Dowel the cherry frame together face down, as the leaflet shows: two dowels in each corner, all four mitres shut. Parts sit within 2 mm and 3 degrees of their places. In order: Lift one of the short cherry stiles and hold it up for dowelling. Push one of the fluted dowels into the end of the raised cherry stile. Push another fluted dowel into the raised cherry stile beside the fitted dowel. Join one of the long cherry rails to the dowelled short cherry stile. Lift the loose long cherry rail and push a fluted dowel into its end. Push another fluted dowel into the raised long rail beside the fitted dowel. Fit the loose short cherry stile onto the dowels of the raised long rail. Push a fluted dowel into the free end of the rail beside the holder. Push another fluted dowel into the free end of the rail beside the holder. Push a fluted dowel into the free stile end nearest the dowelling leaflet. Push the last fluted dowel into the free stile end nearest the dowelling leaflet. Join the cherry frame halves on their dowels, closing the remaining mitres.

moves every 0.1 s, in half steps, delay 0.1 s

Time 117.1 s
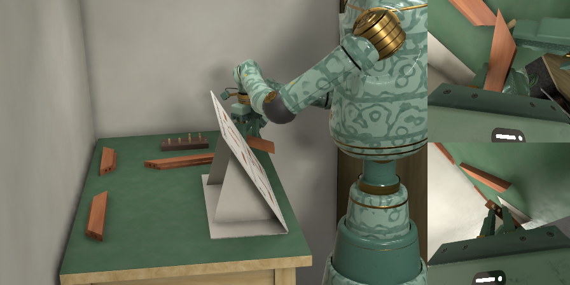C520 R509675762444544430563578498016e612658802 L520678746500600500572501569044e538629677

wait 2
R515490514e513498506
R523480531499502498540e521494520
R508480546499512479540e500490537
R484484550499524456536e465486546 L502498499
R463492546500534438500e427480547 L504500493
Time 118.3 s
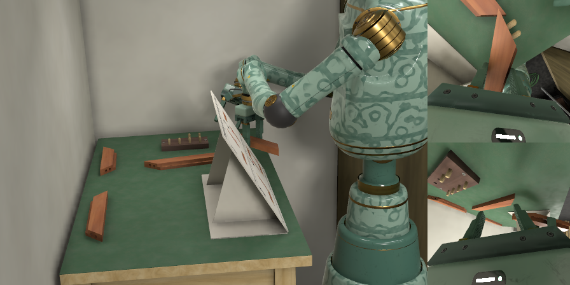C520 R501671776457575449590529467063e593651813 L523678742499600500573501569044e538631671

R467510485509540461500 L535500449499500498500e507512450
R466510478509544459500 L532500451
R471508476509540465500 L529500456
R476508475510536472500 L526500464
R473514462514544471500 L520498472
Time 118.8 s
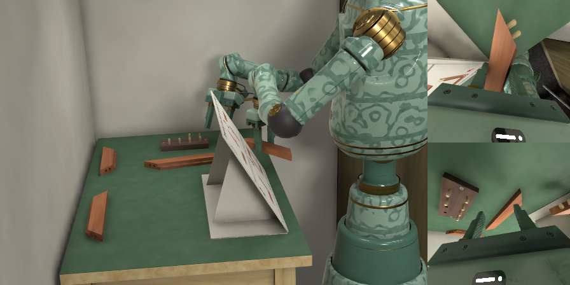C520 R492674772472591468578501437063e575646807 L531678729500600500573500569044e540633658

R466520441518554465500 L513498481
R462524425522560465500 L508500488
R464526418523558467500
R476520429521548477500
R485512450514532485500
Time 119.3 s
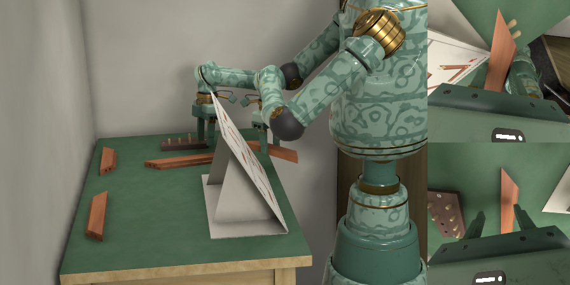C520 R482681754495600495533497406063e552630779 L534678724500600500573500569044e541633653

R492506475508518492500
R498502491502506499500
hold
hold
hold
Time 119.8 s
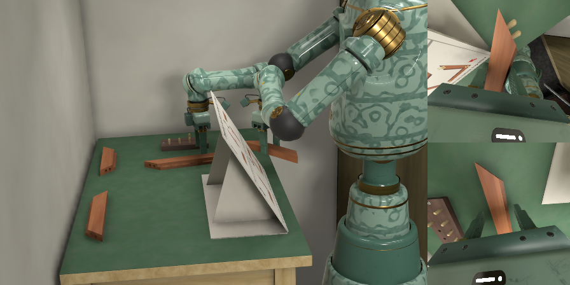C520 R481682749500600501522501402063e549625774 L534678724500600500573500569044e541633653

hold
hold
R500520500
R498542499
R498548499
R499540502
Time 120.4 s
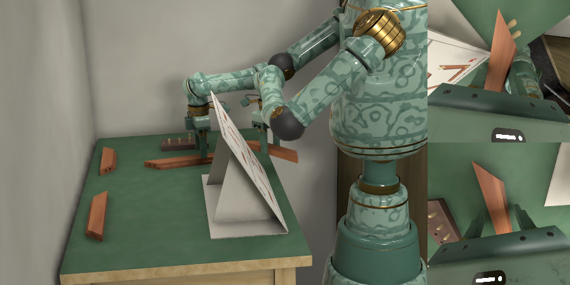C520 R481688749500600500522500402063e548624772 L534678724500600500573500569044e541633653

R501522502
R500506500
R501500498
hold
hold
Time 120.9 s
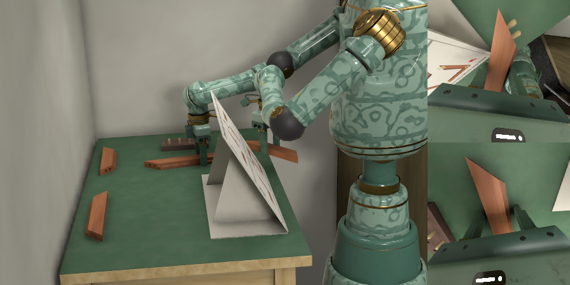C520 R480693749500600500522500402063e548623772 L534678724500600500573500569044e541633653

R500500500500500500460
R500500500500500500460
R500498500500500500460
hold
hold
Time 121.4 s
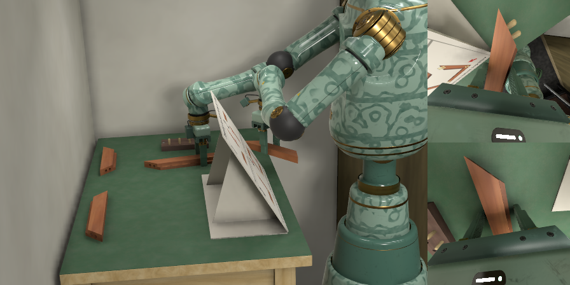C520 R480693749500600500522500402063e548623772 L534678724500600500573500569044e541633653

R502498501500500500460
R502498501500500500490
R500498500500500500490
R500498500500500500490
hold
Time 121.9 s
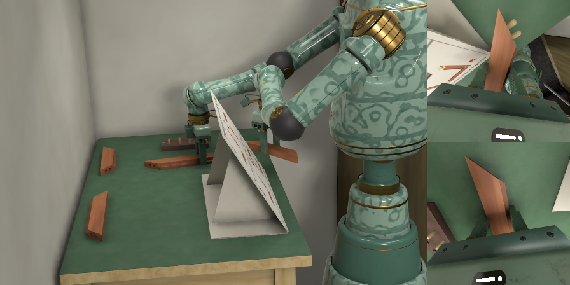C520 R480693749500600500522500402044e548623772 L534678724500600500573500569044e541633653

hold
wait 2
R501474498 L508496508500498500500
R503452505498498499500 L516494517500496500500
R519458538498482499500 L521490529500492500500
R535476576500466500500 L523490537500490500500
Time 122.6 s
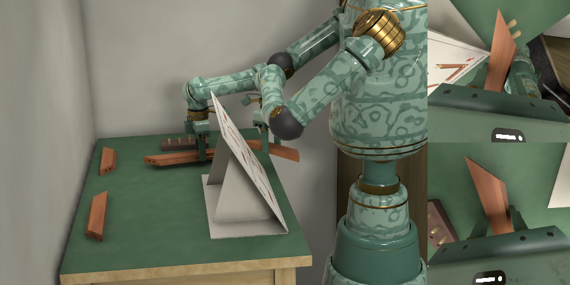C520 R480688749500600500523500403044e549625773 L536678726500600500572500570044e540633655

R547490600500456500500 L517492538500488500500
R553496610501450498500 L505494535500488500500
R554500612501448498500 L495496528502492501500
R554500614501448498500 L488500522502494501500e504504522
R552502612501448498500 L480504521500492500500e506504522
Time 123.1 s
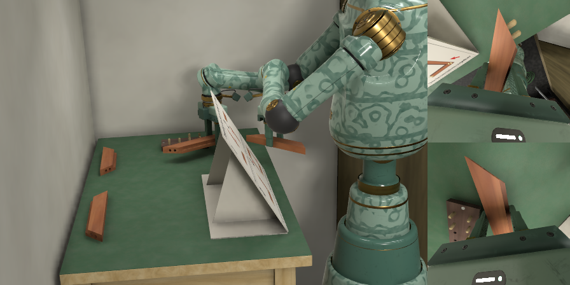C520 R492684774499600500559500420044e562640794 L538676735500600500565500576044e539632664

R551502609501450498500 L474504526500492500500e503502526
R542508590500460500500 L471504523500492500500
R532516565500470500500 L472504517501494502500
R518526534501484498500 L476504512501496502500
R507530512 L476504512500496500500
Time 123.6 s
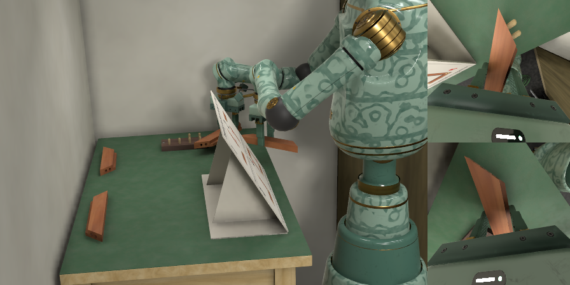C520 R504686799499600500586500450044e575643813 L532678741500600500559500581044e539632670

R501522502 L469506514500494500500
L458508518502492501500
L447512519501492502500
L437514520499494502500
L433514519499494502500
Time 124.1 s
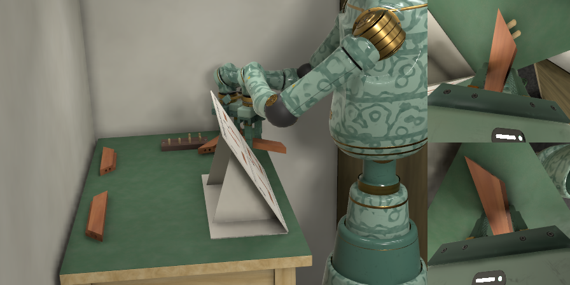C520 R505691801500600500587500451044e576643813 L521680745500600500554500584044e539631676

L433514517502494501500
L442514515501494502500
L453512512501494502500
R502498499 L469518508
L482526504
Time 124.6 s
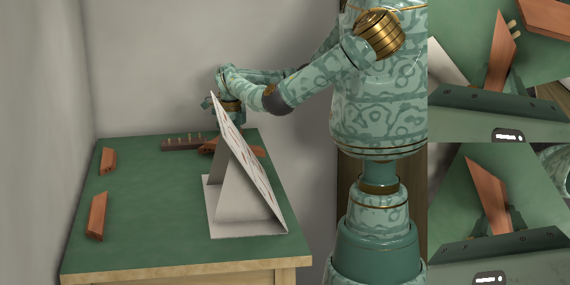C520 R505691801500600500587500451044e576643813 L505685750501600500550500587044e539626686

L491526502
L498524499
R500498500499498502500
hold
L500498500
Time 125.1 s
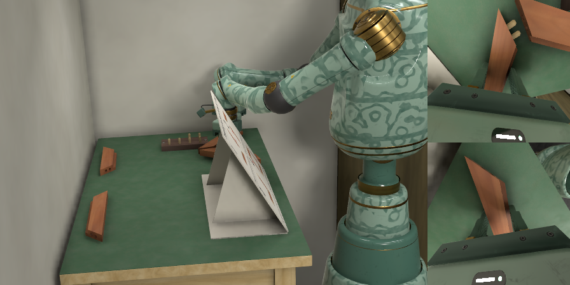C520 R505691801500600500588500452044e576644813 L503691750500600500549500587044e540626689

hold
hold
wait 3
R502500492500502500500 L502504501
R502502484 L502508501
R504506486500502500500 L502508499
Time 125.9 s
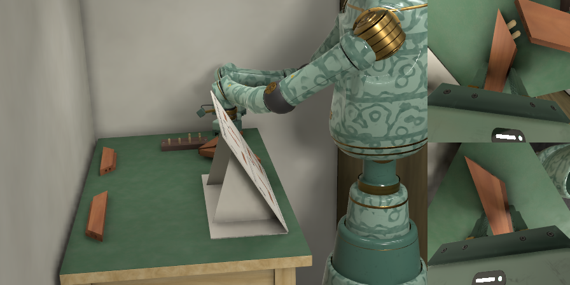C520 R505691800500600500587500451044e576644813 L503692751500600500549500587044e540626690

R502506494 L501506498
L500506500
L500504500
hold
hold
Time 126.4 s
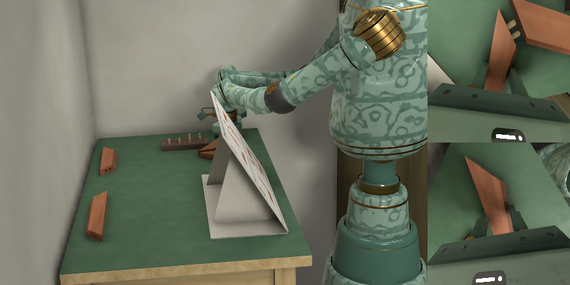C520 R505692799500600500587500451044e576644812 L503694751501600500549500587044e541626690

hold
hold
hold
R502500501 L500500500
R502502501 L500502500
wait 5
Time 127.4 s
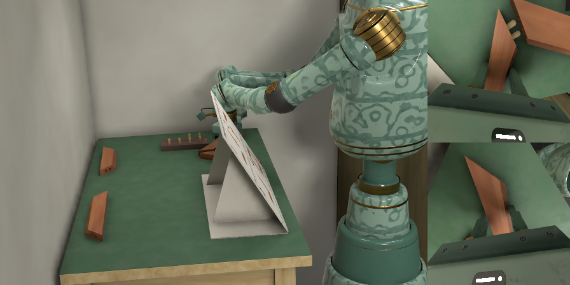C520 R505693799500600500587500451044e576644812 L503694751501600500549500587044e541626690

R502500499498498499500
R504502495
R502502492
R502502492
R502502492
R504502493
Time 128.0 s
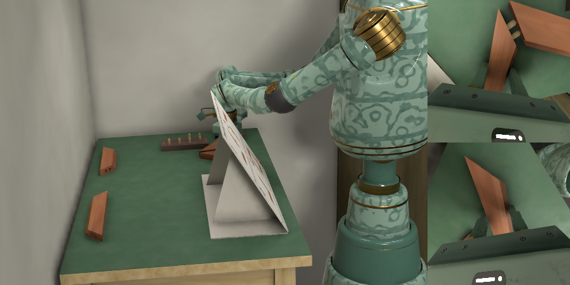C520 R506693798500600500587500451044e577644812 L503694751501600500549500587044e541626690

R505502491
R505502491
R503502490
R503502488
R503502488
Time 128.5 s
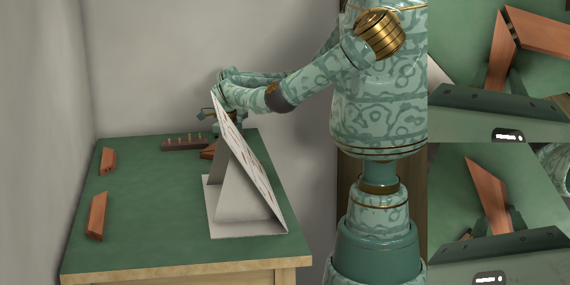C520 R506693796499600500587500451044e577645812 L503694751501600500549500587044e541626690

R505502489
R505502491
hold
hold
hold
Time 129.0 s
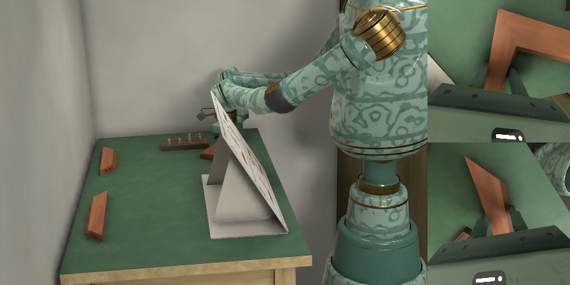C520 R507693794499600500587501451044e577645811 L503694750501600500549500587044e541626690

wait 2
R499500496 L498500499
R497500497 L494500500
R488500497 L487498501
R483500495 L482498499
R480500497 L479498501
R482500497 L481498501
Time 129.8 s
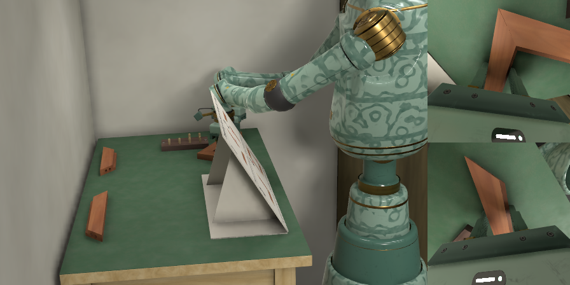C520 R504693794500600500587500451044e575645810 L500694750501600500549500587044e540625691

R490500497 L487498501
R497500497
hold
hold
R502500499500498500512 L501500502501500502512
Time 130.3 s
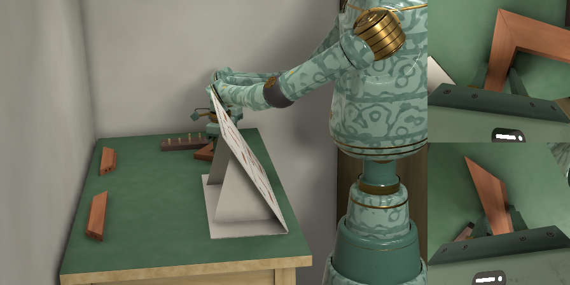C520 R502693794500600500587500450044e573643809 L498694750501600500549500587044e540623693

hold
hold
R500498500 L501500498
hold
hold
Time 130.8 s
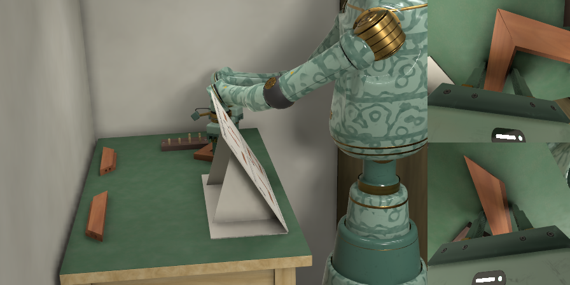C520 R502693794500600500587500451056e573644809 L498694750500600500549500587056e540624693

hold
R500482500 L500480500
R500464500 L500462500
R500460500 L501458498
R501464498500500500466 L502462499498498499540
R502464494 L498466499499484498540
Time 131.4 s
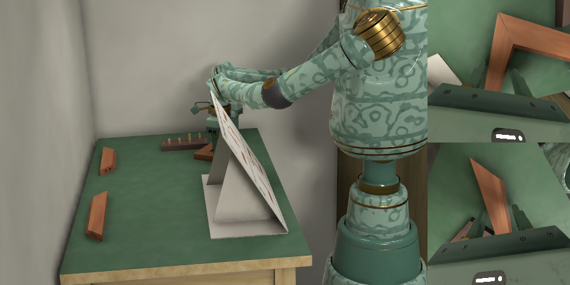C520 R502687794500600500587500451056e572643810 L498688750499600500549500587056e538623690

R501462490 L494466500501466498540
R500454484 L492454500500444500517
R501446480 L488438497500426500500
R500454484e480474521 L486428496500412500500
R501468488e481470530 L486422498500404500500
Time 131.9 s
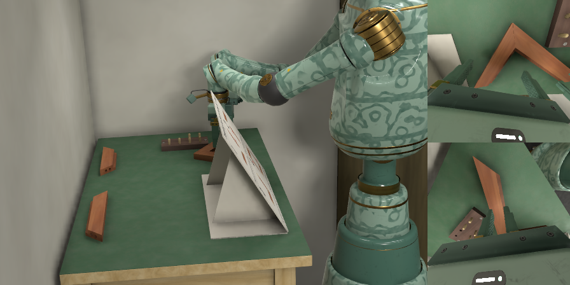C520 R502675790499600500587500451022e569640810 L496675750500600500511500599106e536620689

R502482494e490480520 L484420500501402498500
L484420498501402498500
L486420498500402500500
L486422498500404500500
L486428498500412500500
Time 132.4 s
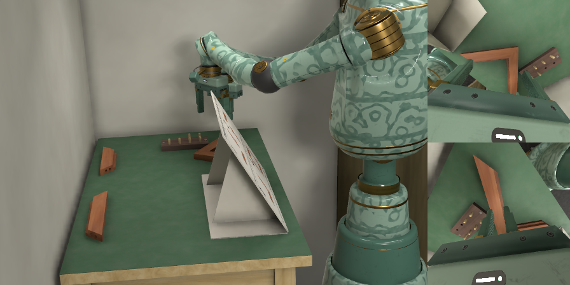C520 R502671789500600500587500451022e567636815 L491654749500600500429500570106e531610690

L488438499501422498500
L492454498501442498500
L495468496500462500500
L496484499500482500500
L500494500500494500500
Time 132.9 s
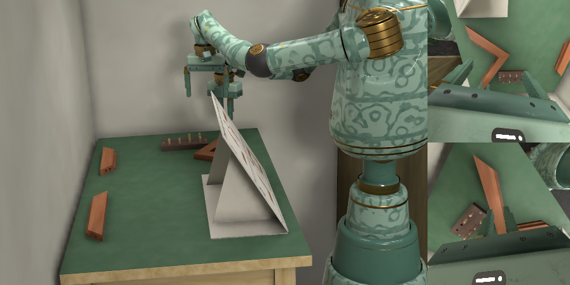C520 R502671789500600500587500451022e567636815 L488640749500600500401500514106e528600690

hold
hold
hold
Le494486492
Le487468486
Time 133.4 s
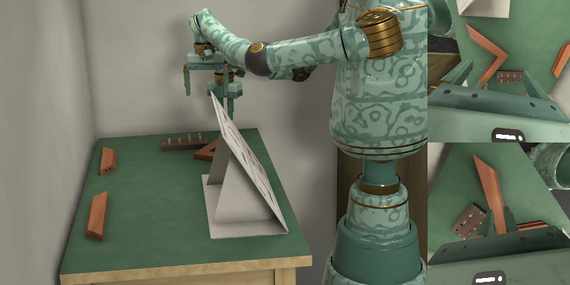C520 R502671789500600500587500451022e567636815 L488639749500600500401500512106e528599690

Le485460486
L501500498e489462487
Le490460491
Le493464494
hold
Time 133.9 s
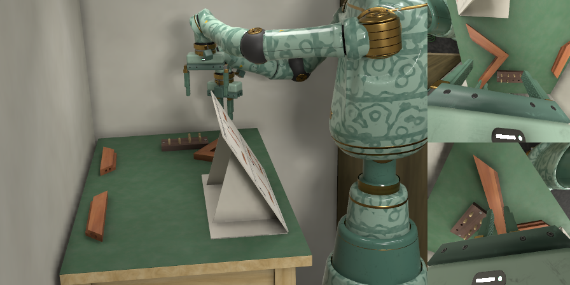C520 R502671789500600500587500451022e567636814 L488639749500600500401500512106e525588687

hold
hold
hold
B501501499
B504503496
B508507492
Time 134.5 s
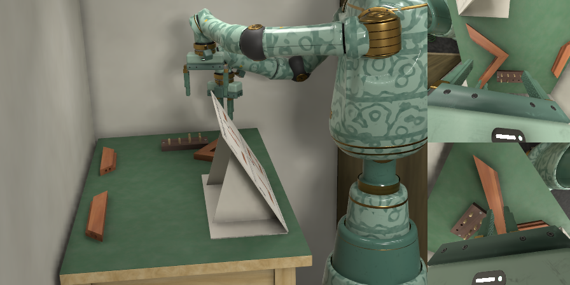C520 R502671789500600500587500451022e567636814 L488639749500600500401500512106e525587687

B511511488
B515514485
B518516482
B520518479
B523520477
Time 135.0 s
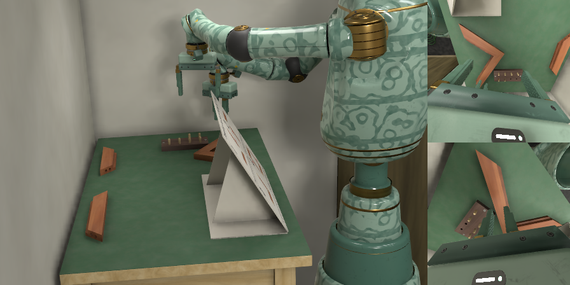C520 R497671789500600500584500446022e564636811 L481639750500600500401500517106e515587686

B525522476
B525522475
B525522475
B525522475
B523521476
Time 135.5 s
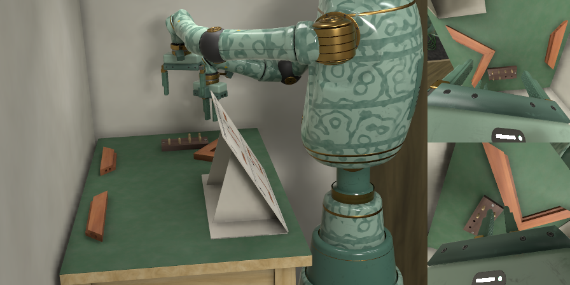C520 R489671790500600500579500439022e558636806 L470639753500600500404500526106e498587686

B521519479
B519517481
B516515483
B513512487
B510509491
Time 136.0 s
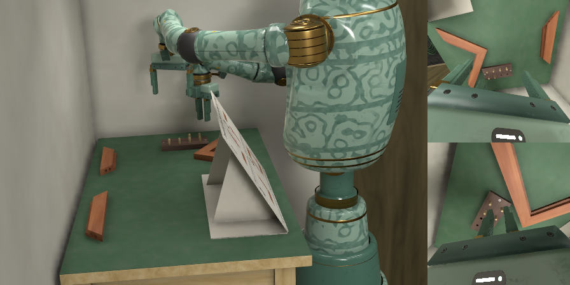C520 R483671792500600500574500433022e553636802 L461639756500600500406500533106e484587687

B505505495
hold
hold
hold
hold
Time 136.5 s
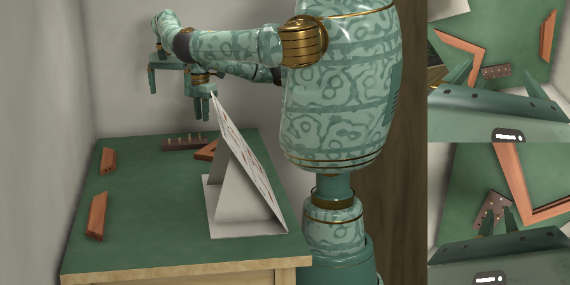C520 R482671792500600500574500432022e551636801 L459639756500600500406500535106e480587687

R492502498504486504500 L492500484500486500500
R486504496508468510500 L485500466500468500500
R476506491512450516500 L476502445500448500500
R466510491515434520500 L466504429500432500500
R460512491521422525500 L460508419500418498500
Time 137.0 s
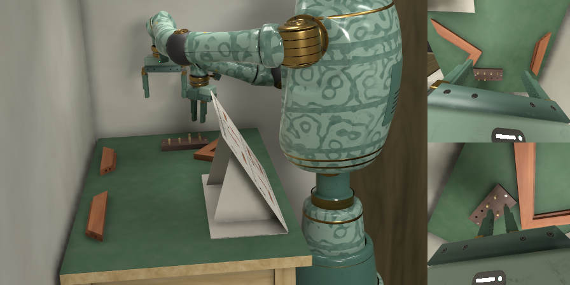C520 R478672791490599505589511456022e551638799 L455640748499600500400499506106e476587680

R458512489525416525500 L459512413500410498500
R462510489525424523500 L459516411502408500500
R468508491523436521500 L459520409500408500500
R476506493520452515500 L461524411500408498500
R480504495520460513500 L461528415500406498500
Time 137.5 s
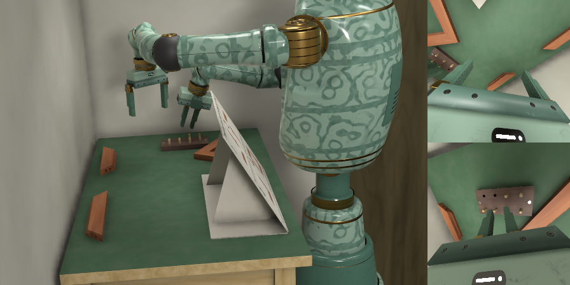C520 R467676788465593512591531528022e555639801 L443645722499600500436500423106e469585654

R476504493526456513500 L460532417500406498500
R472506491534446515500 L462534417500408500500
R464508491543436517500 L464538417500408500500
R460508489551428518500 L464542419500408500500
R462508489552434516500 L466546421500408500500
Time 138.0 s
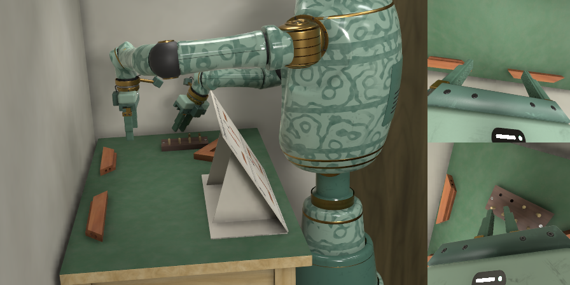C520 R460677786447583518563525574022e555637804 L433654702500600500510500401106e469586641

R466506489546442515500 L466550421500406500500
R476504491534458511500 L466554423500408500500
R486502496522472509500 L468556425502408500500
R494502498510486504500 L470560425500408500500
L470560427500410500500
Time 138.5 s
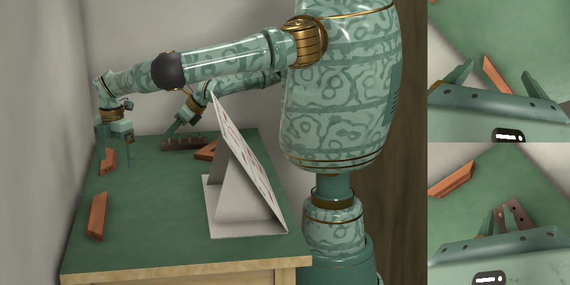C520 R453679784432571518526500597022e554634807 L424668680501600500583500445106e471591631

L474558435500418502500e504518490
R500498500 L478552445500430502500
L483536461500448502500
L491524476500468500500
L496512488500484500500
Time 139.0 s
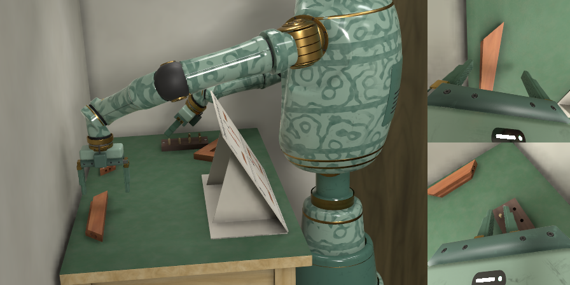C520 R453679784432571518525500597022e554634807 L418682666500600500600500506106e472596628

hold
hold
hold
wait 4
R504512498 L500520500500502502500
R506526498 L500542500
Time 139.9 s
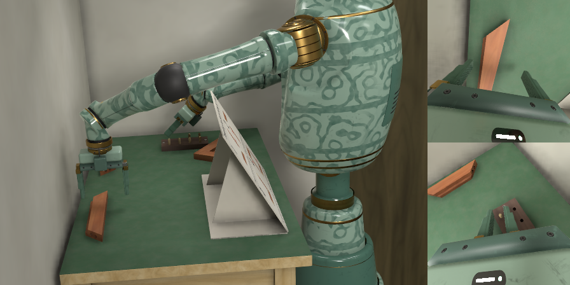C520 R453679784432571518525500597022e554634807 L417683665500600500599500510106e472598629

R506530498 L500548500
R502524498 L500542500
R502514500 L502524500
hold
hold
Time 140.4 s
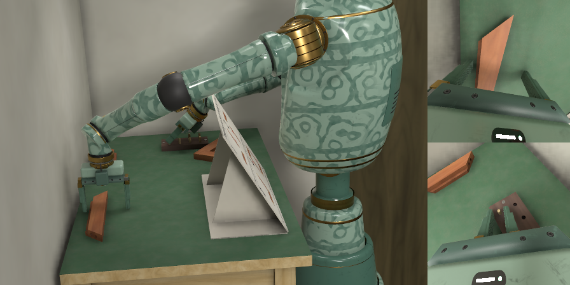C520 R453685783432571518525500597022e555636805 L418693665500600500600500510106e473604633

hold
R500498500502500500478 L500500500500500500460
L500500500500500500460
L502500500500500500460
L502498500500500500460
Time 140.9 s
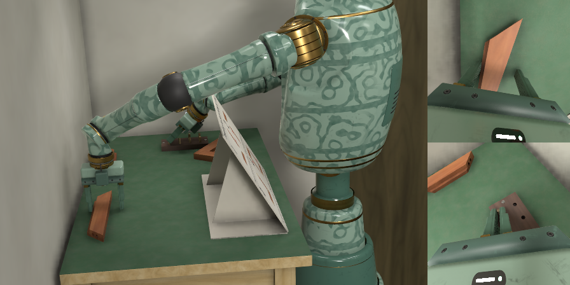C520 R453685784432571518525499597007e555636805 L417693665500600500600500510066e473604633

L500498498500500500460
L500498498500500500490
L500498500500500500490
L502498500500500500490
hold
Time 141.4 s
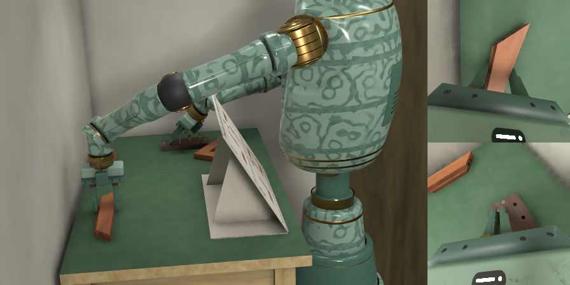C520 R453685784432571518525499597007e555636805 L417693665500600500600500510045e473604633

hold
L500498500
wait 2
R500486500 L502472500
R500472500 L506448508500504500500
R502468500 L525450541500520500500
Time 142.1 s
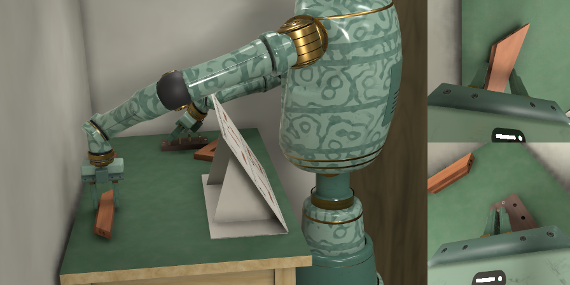C520 R453684784432571518525499597007e555636805 L418690665499600500600500509044e473603632

R504474498496500500500 L546468579498538500500
R508484492486504504500e514506502 L557482604498548500500e489484532
R516492484474510505500 L563486612500550498500e491488544
R531492475456518507500 L565488612500552498500e492494554
R541490463440524508500 L565488612500554500500
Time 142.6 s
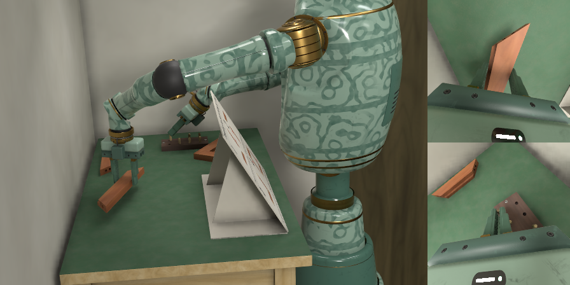C520 R456679781431571512530514594007e558636807 L431683689500600500596500471045e471597635

R549490455428526508500 L565488612500554500500
R553488452420530506500 L565488614500552500500
R556486450416530501500 L563488614500552500500
R556484450416528499500 L563490612500552500500
R556484450414526499500e574520494 L563490608500552500500
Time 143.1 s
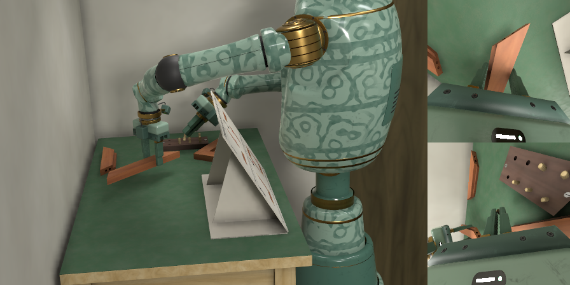C520 R471675767426564478551574544007e578641809 L449680723500600500566500425045e471598659

R553484452416526497500 L559488602500548500500
R547484457426522494500 L546490579500536502500
R539486463436516494500 L530494553500524502500
R529490473452512497500 L515498526502512500500
R519494483470508497500 L504498506502504500500
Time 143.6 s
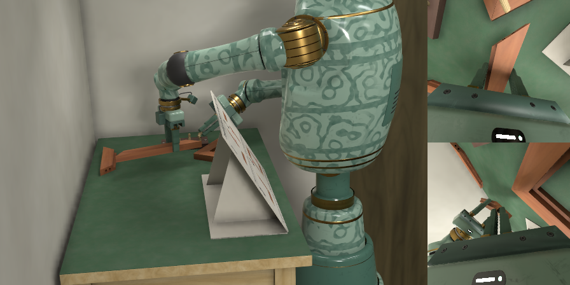C520 R482671757422546457557581485007e591644807 L460679741500600500541500409044e476600674

R510496490486502498500
hold
hold
R500500500500500500500
hold
hold
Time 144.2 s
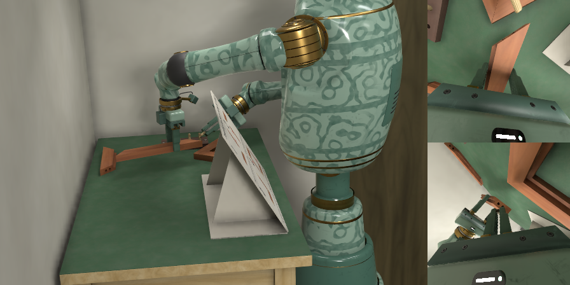C520 R484671756422543454557578476007e594644807 L460679741500600500540500408044e476600674

hold
hold
R482512499
R464524499 L502498500
R462526497
R470518495
